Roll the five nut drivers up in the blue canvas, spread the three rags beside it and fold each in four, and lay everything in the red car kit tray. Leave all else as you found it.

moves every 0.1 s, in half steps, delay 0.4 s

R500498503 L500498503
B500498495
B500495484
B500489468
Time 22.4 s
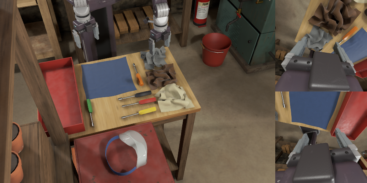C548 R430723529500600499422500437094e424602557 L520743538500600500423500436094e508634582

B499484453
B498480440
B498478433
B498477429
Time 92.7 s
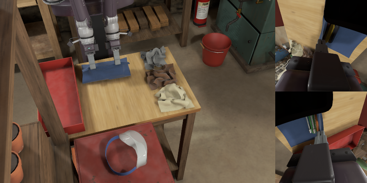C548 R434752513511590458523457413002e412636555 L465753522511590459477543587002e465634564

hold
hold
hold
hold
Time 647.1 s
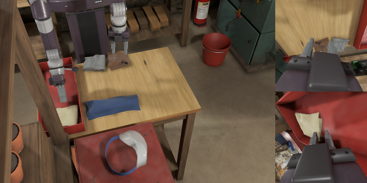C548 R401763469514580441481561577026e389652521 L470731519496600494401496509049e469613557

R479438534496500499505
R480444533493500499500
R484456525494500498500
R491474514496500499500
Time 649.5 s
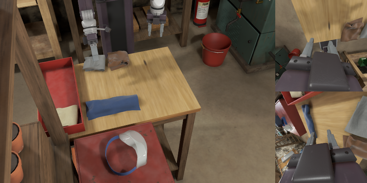C548 R442742518515577438481564574040e428630564 L518731556496600494400496509049e514613591

B487531500
B491521500
B495511500
hold
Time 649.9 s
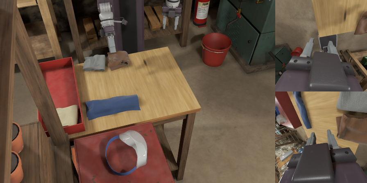C548 R461742532515577438481564574040e448630579 L537731571496600494400496509049e534613606

hold
hold
hold
R503496505
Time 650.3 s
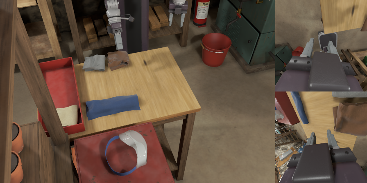C548 R468742538515577438481564574040e456630585 L544731576495600494400496509049e542614612

hold
hold
hold
R492500519498500499503
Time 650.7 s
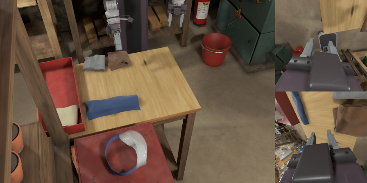C548 R467742537515577438481564574040e456630585 L543731575496600494400496509049e542613613

R486500538496500499507
R482502553494500498500
R477508562493500499504
R474512567493500499500
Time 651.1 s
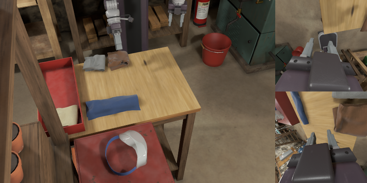C548 R467742538515577438481564574040e456630585 L543731575496600494400496509049e542613613

R476512569491500498504
R477514564491500498500
R480518561491500498500
R483526557491500498500
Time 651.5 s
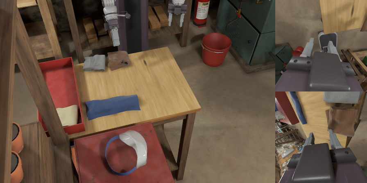C548 R463744549516574434482568571051e454631586 L543731575496600494400496509049e542613613

R487534552490500497504
R490544549490500497500
R488550548488500498503
R492544538491500498500
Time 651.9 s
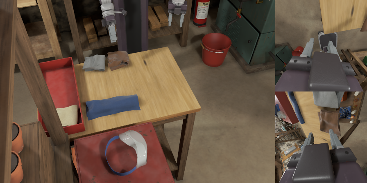C548 R458748563518569430483572567055e450640586 L543731575496600494400496509049e542613613

R494534529494502498500
R497518516
hold
hold
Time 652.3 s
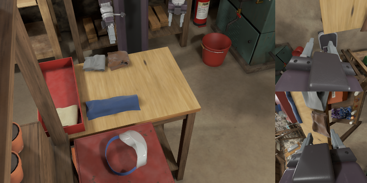C548 R456757573519563425485577561062e445658585 L543731575496600494400496509049e542613613

R500498503
R500500503500500500505
R503512497497500500500
R505526491496500499505
R507536485496500499500
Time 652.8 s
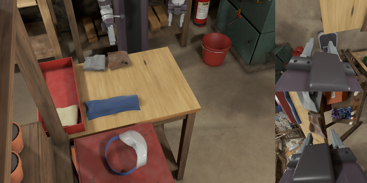C548 R455761575519562424486579560062e443665586 L543731575496600494400496509049e542613613

R507540482494500500505
R508536478494500500500
R509528477496500499500
R509516474
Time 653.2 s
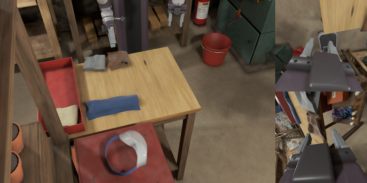C548 R456765573519560422486580558072e444669587 L543731575496600494400496509049e542613613

R510508469
R513504463
R513502463500500500503
R510502469
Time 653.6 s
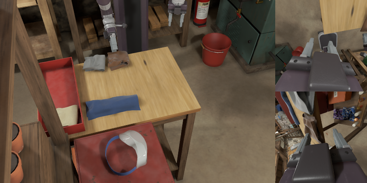C548 R458772568520557420486582555077e447677587 L543731575496600494400496509049e542613613

R508506478
R504516485
R502524494
R500516500
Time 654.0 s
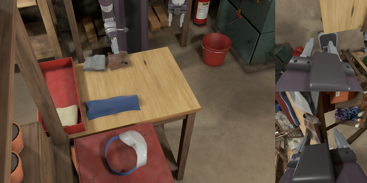C548 R460774560519557420487582555080e451676585 L543731575496600494400496509049e542613613

hold
hold
hold
R502502501
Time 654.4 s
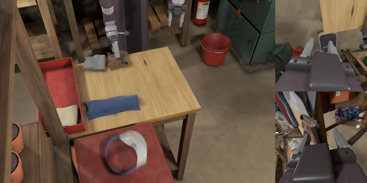C548 R461778557520557420487582555080e452678585 L543731575496600494400496509049e542613613

R502506501
hold
hold
hold
hold
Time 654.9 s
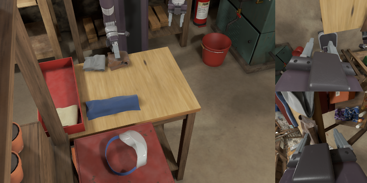C548 R461778557520557420487582555080e452679585 L543731575496600494400496509049e542613613

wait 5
R499500502
hold
hold
hold
hold
R502500501
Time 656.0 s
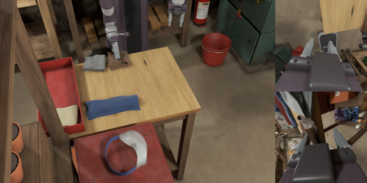C548 R461779557519557420486582555081e452680585 L543731575496600494400496509049e542613613

R502502501500498500500
R502502501
R500500503
R500498503
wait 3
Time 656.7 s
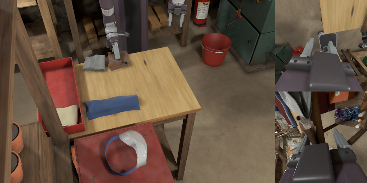C548 R461779557520557420486582555081e452681585 L543731575496600494400496509049e542613613

R500500503
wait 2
R500500503
R499500504
R498498509
R497498510
